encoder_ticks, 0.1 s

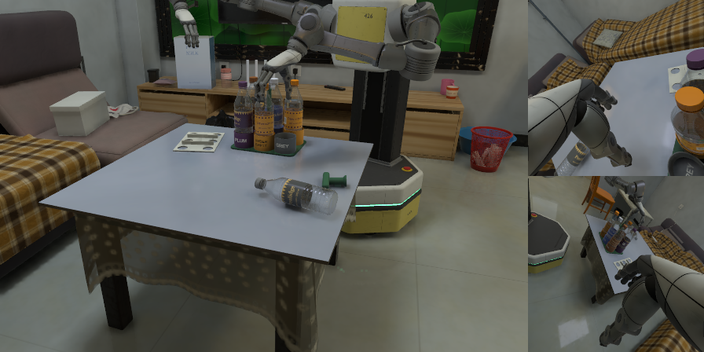R joints 16 101 -9 69 135 -96 -79, 434 -688 807, -2 0 -100, 39 92 -1, 99, tips 9 -7 133, 25 109 135, 6 109 135, -12 109 131. L joints 66 39 -58 104 45 -76 57, 713 42 720, 5 -3 -100, -95 31 -5, 92, tips 10 2 134, 24 -108 136, 7 -105 135, -11 -105 131. Torso joints 422. Base. Camera 1716 892 1022, -68 -61 -40, -66 75 0
2231,3201,1941,2837,3587,959,1146,99,9,-7,133,25,109,135,6,109,135,-12,109,131,2804,2488,1393,3236,2558,1178,2699,92,10,2,134,24,-108,136,7,-105,135,-11,-105,131,422,0,0,2048

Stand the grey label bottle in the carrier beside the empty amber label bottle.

2231,3201,1941,2837,3586,960,1146,100,9,-7,133,25,109,135,7,109,135,-12,109,131,2781,2515,1386,3186,2530,1231,2684,94,10,3,134,24,-112,135,7,-104,135,-11,-105,131,423,0,0,2048
